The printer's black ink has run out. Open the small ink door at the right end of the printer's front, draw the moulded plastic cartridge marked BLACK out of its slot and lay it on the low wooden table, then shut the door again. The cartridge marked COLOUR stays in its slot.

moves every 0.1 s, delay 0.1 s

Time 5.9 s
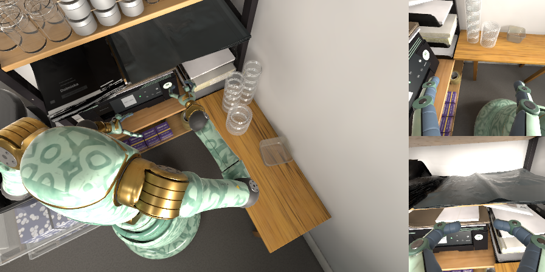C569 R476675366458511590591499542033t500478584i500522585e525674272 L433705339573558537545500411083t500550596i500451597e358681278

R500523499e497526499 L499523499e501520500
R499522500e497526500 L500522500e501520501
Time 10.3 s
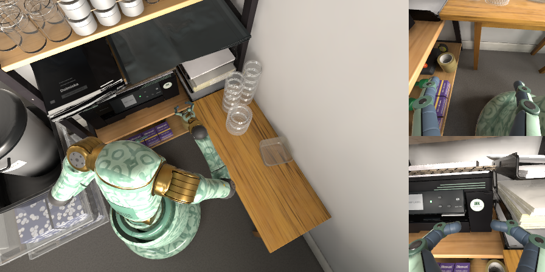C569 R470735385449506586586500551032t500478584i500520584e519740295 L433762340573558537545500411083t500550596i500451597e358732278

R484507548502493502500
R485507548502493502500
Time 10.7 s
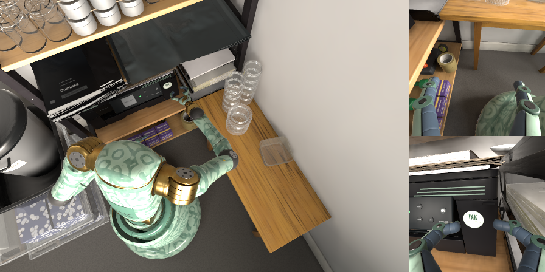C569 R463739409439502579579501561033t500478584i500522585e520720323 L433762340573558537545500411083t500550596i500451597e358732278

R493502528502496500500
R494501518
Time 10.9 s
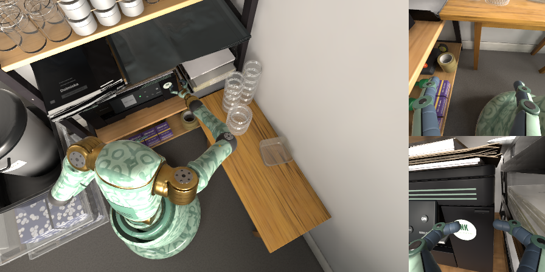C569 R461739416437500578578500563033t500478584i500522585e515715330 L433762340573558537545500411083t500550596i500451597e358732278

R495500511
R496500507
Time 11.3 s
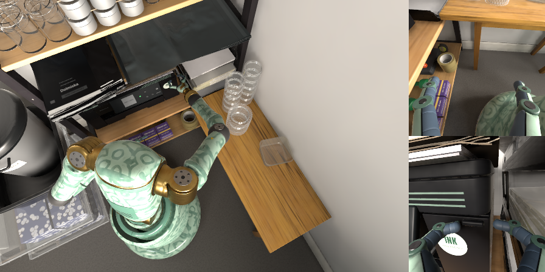C569 R460740420436500577577500564033t500478584i500522585e510713334 L433762340573558537545500411083t500550596i500451597e358732278

hold
R499499500
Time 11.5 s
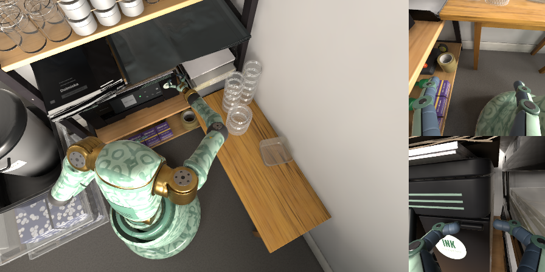C569 R459740420436500577577500564033t500478583i500522585e510713334 L433762339573558537545500411083t500550596i500451597e358732278

Rt500501502
Ri500495500
R499499500500500500500t500500502
R499500501500499500500t500500501i500495500
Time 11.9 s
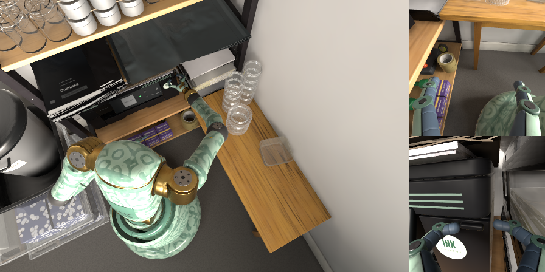C569 R459740420436500577577500564031t500478583i500520585e510713334 L433762339573558537545500411083t500550596i500451597e358732278

Ri500495500
Rt500505500i500492497
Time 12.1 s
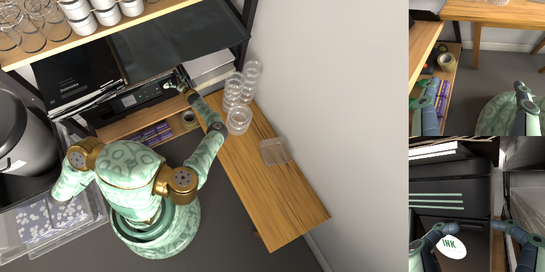C569 R459740420435500576576500565030t500477583i500517585e510712335 L433762339573558537545500411083t500550596i500451597e358732278

R499499499t500515495i500480487
R500499497t500522488i500473474
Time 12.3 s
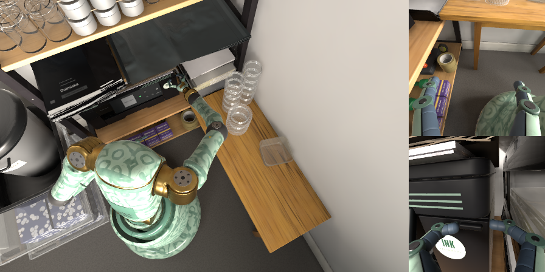C569 R459740420435500576576500565029t500478583i500517585e510712335 L433762340573558537545500411083t500550596i500451597e358732278

R501499496t500523487i500472470
R502499494t500523486i500471469
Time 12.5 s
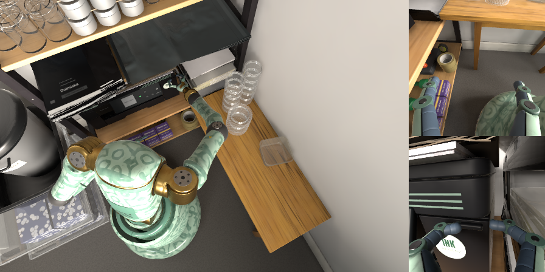C569 R459740420435500576576500565027t500480583i500518585e510713334 L433762340573558537545500411083t500550596i500451597e358732278

R502499493t500522485i500471468 L500499499
R502499493t500522483i500471468
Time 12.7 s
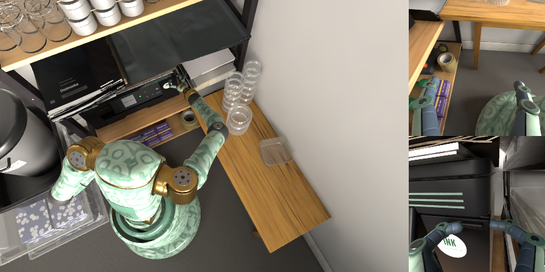C569 R460740419436500576576500564024t500481585i500516585e511713334 L433762340573558537545500411083t500550596i500451597e358732278

R504500493
R504500492
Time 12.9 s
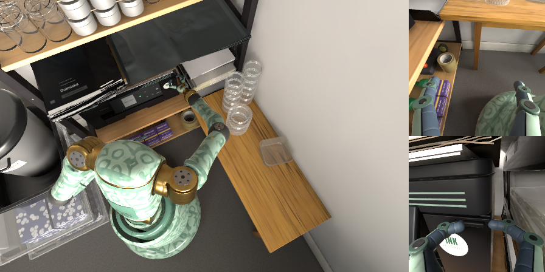C569 R460740418435500576576500565024t500482585i500517586e513713333 L433762340573558537545500411083t500550596i500451597e358732278

R505500491
R506501489
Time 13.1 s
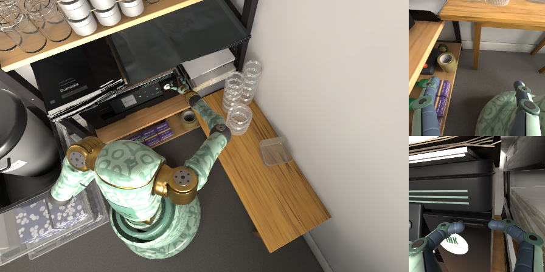C569 R461740417435500576576500565024t500482584i500517585e514714332 L433762339573558537545500411083t500550596i500451597e358732278

R509502484
R511503479
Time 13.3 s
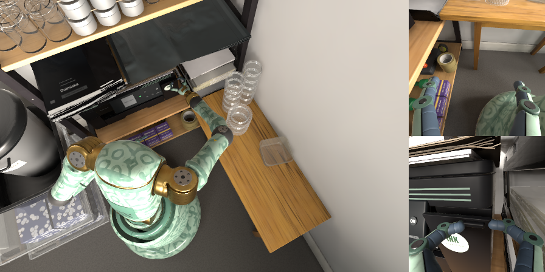C569 R462740414435500576576500565024t500482584i500517585e517714329 L433762340573558537545500411083t500550596i500451597e358732278

R513506476
R513507476
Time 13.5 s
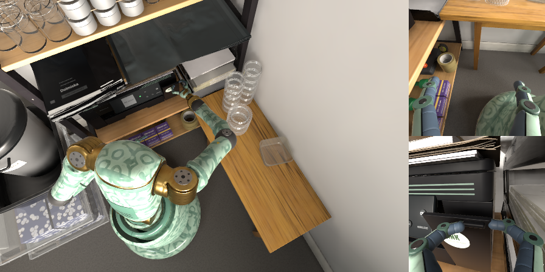C569 R464741409435500576576499565024t500482584i500517586e521716325 L433762340573558537545500411083t500550596i500451597e358732278

R509505485
hold
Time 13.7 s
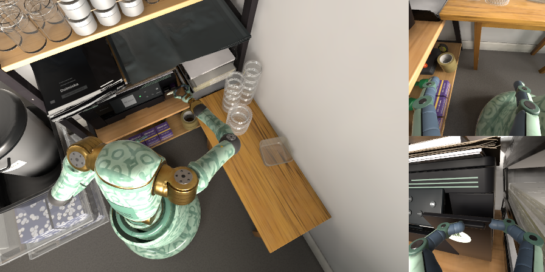C569 R467743405435500576576499565024t500482584i500517586e524717322 L433762340573558537545500411083t500550596i500451597e358732278

R502499498
hold
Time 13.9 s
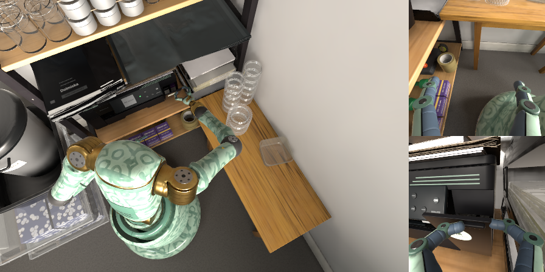C569 R467743404435500576576499565024t500482584i500517586e524717322 L433762340573558537545500411083t500550596i500451597e358732278

hold
R503501498500501499500t500517490i500473476
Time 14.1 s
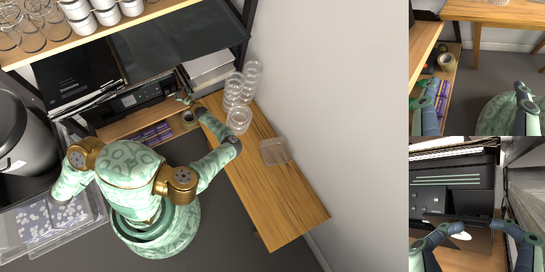C569 R467743404435500576576499565024t500482584i500517586e524717322 L433762340573558537545500411083t500550596i500451597e358732278

R504504497502501496500t500506497i500487494
R506509496504501491500t500499500i500501500
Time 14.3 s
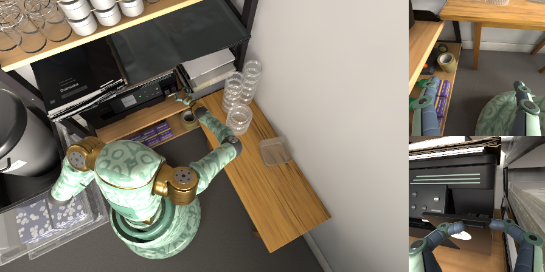C569 R467744404435500576576495565025t500481584i500517586e524717321 L433762339573558537545500411083t500550596i500451597e358732278

R508513494505501486500t500497500i500503500
R508514492506501484500t500496500i500506500
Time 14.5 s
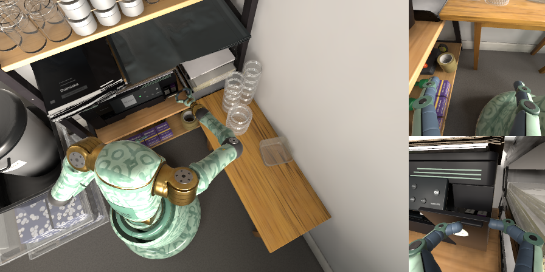C569 R469747403436504577575485564026t500480584i500517586e525718320 L433762340573558537545500411083t500550596i500451597e358732278

R506510490508500484500i500508499
R504508489509500484500i500505499
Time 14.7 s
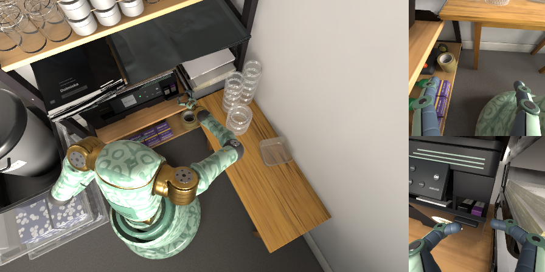C569 R471749401436507577573472563033t500477584i500521586e526719318 L433762340573558537545500411083t500550596i500451597e358732278

R504508488509500483500i500502499
R503507488508500483500i500500499
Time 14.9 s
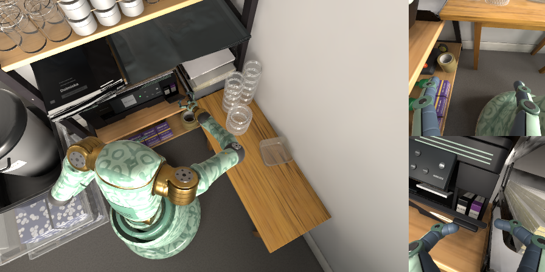C569 R471751398437510577568459560037t500476584i500523585e527721315 L433762340573558537545500411083t500550596i500451597e358732278

R503508488508500484500t500501500
R502509489508499484500t500501501
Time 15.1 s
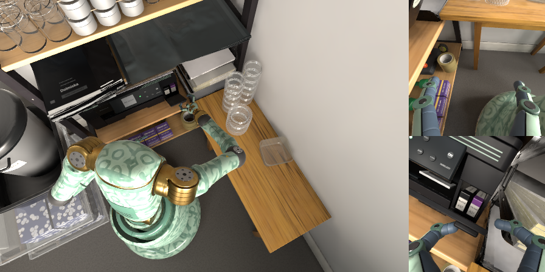C569 R472754395439514578561445557036t500476584i500523585e527723311 L433762340573558537545500411083t500550596i500451597e358732278

R502509489508499483500
R501510489509500483500
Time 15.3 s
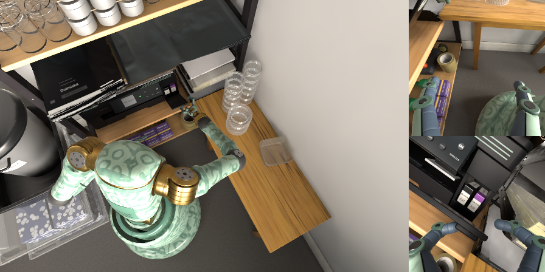C569 R473756393440516578554436555035t500477584i500523585e528725309 L433762340573558537545500411083t500550596i500451597e358732278

R500511489509500484500
R500511490508500484500
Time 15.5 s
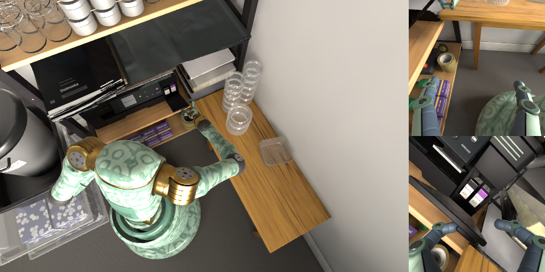C569 R473758391442518580546426550035t500477585i500523585e527729305 L433762339573558537545500411083t500550596i500451597e358732278

R500512491508500484500
R499513491508500484500
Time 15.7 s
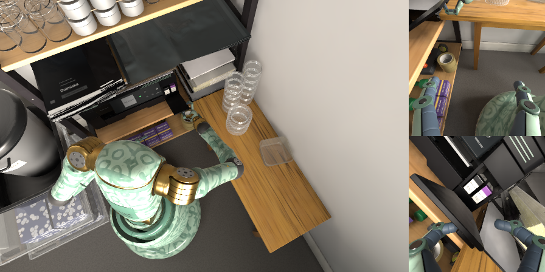C569 R473761389445520581536419545035t500477585i500523585e525732302 L433762340573558537545500411083t500550596i500451597e358732278

R498513491509500484500
R497514492509500484500
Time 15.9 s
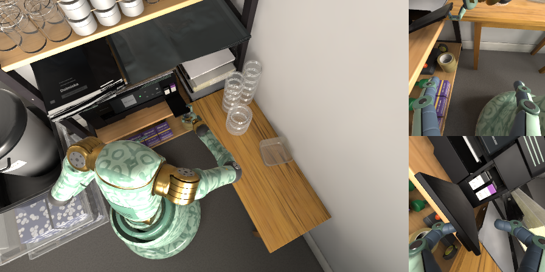C569 R473764387447522582526412540035t500477585i500523585e523735299 L433762340573558537545500411083t500550596i500451597e358732278

R497514493508500484500
R496514493508500483500
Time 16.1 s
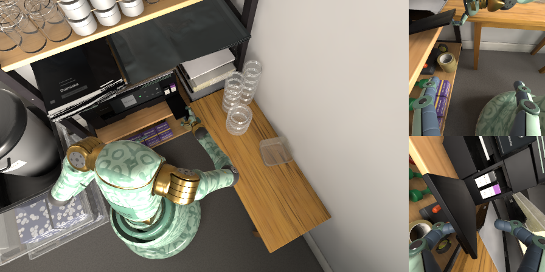C569 R472768386450523584515407534035t500477585i500523585e521739296 L433762340573558537545500411083t500550596i500451597e358732278

R496515493508500483500
R498516490508500484500
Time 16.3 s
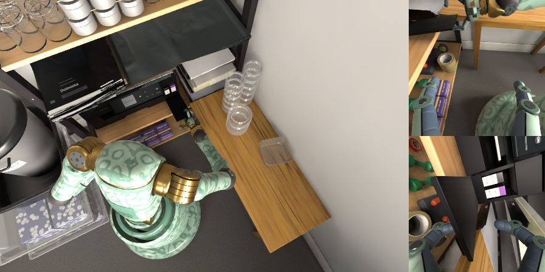C569 R471771385453524585502404528035t500477585i500523585e517742294 L433762340573558537545500411083t500550596i500451597e358732278

R500514485507499486500
R506506477503499491500
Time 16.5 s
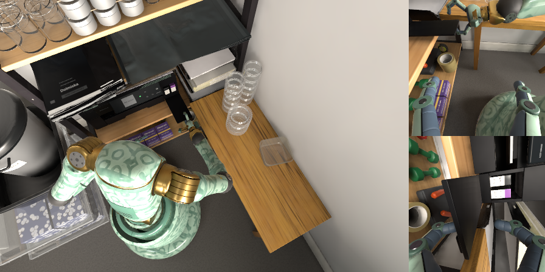C569 R471775382455525586491403523035t500477585i500523585e515744290 L433762340573558537545500411083t500550596i500451597e358732278

R510496474499500496500
R506480485493500496500
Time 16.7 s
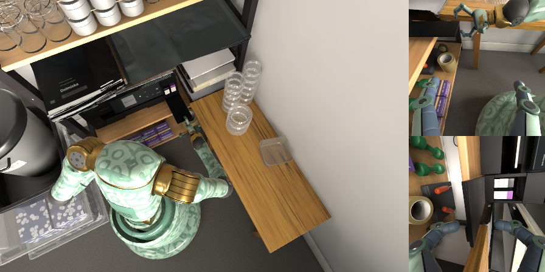C569 R474774376456527586488404524035t500477585i500523585e517743284 L433762339573558537545500411083t500550596i500451597e358732278

R498468502487500494500
R489473519484500492500
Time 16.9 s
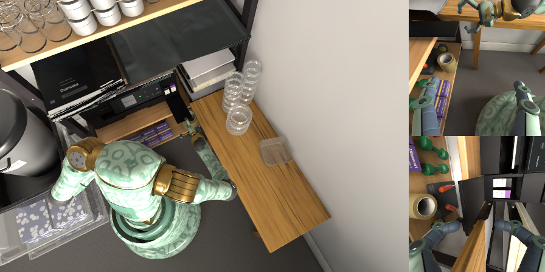C569 R474768376457536583484407532035t500477585i500523585e522740286 L433762339573558537545500411083t500550596i500451597e358732278

R482485533484500492500
R479493541484500492500
